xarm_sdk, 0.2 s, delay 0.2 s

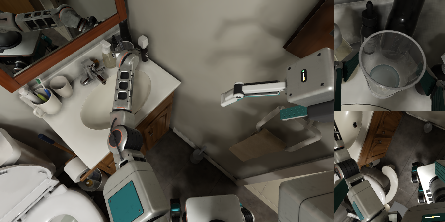R 406 83 1321, 23 24 -94, -13 -95 -28, 144. L 976 441 909, 79 14 -59, 17 -98 0, 100. Camera 239 298 1669, 44 -7 -90, -6 -100 4
right.set_servo_cartesian([405.9, 83.3, 1320.8, -163.7, -10.8, -11.0])
right.set_gripper_position(850)
left.set_servo_cartesian([975.9, 440.5, 909.1, 179.8, -53.5, 10.1])
left.set_gripper_position(589)

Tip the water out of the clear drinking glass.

right.set_servo_cartesian([405.4, 83.3, 1320.9, -163.7, -10.8, -11.0])
left.set_servo_cartesian([978.7, 440.6, 907.6, 180.0, -53.9, 10.1])
